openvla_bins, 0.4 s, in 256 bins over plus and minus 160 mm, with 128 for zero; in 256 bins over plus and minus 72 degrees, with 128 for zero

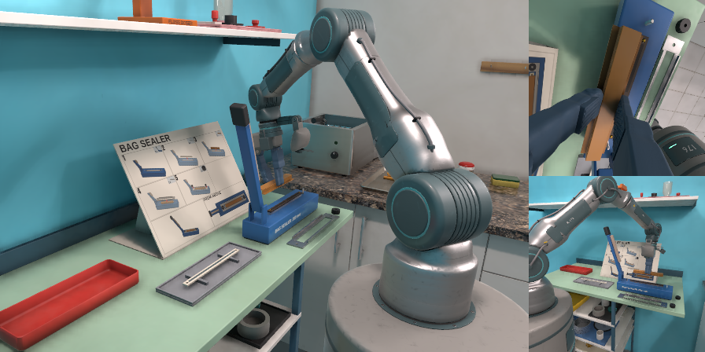R 40 14 1279, 15 97 17, 84 -4 -53, 20. Base. Camera 514, 4 -95 -30

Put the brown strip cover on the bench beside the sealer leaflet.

104 165 154 128 128 128 43 128 128 128
